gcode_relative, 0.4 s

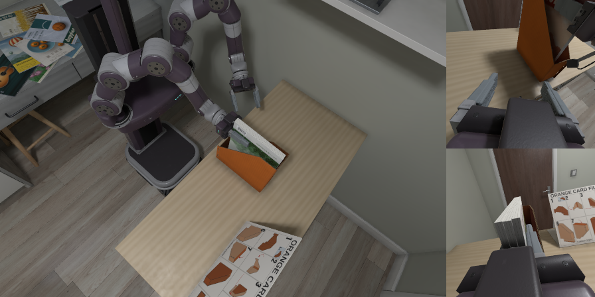R 560 37 237, 100 -3 5, -3 -100 0, 25. L 433 219 138, 74 -49 -47, -55 -84 1, 94. Base. Camera 717 -399 1013, -23 40 -89, 76 64 9

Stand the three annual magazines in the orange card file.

T1 G91 G1 X-0.6 Y0.0 Z-10.1 A0.0 B0.0 C0.0 S0.0
